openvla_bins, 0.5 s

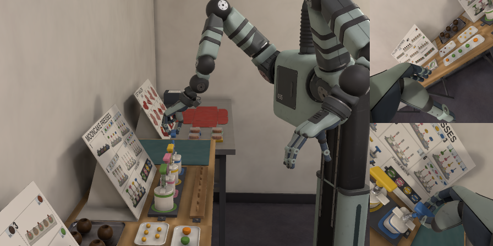R -44 31 1656, 2 97 26, -100 -1 9, 15, tips 12 24 104, 20 51 106, 5 52 105, -9 36 47. L 276 82 1012, 2 96 27, 97 -8 23, 81, tips 13 10 103, 18 -89 104, 3 -89 105, -11 -90 102. Base. Camera 625, -2 -96 -26

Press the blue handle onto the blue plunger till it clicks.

128 136 128 128 138 133 0 129 133 126 127 125 126 128 126 127 128 128 128 128 128 128 128 128 128 255 128 128 128 128 128 128 128 128 128 128 128 128 128 128 128
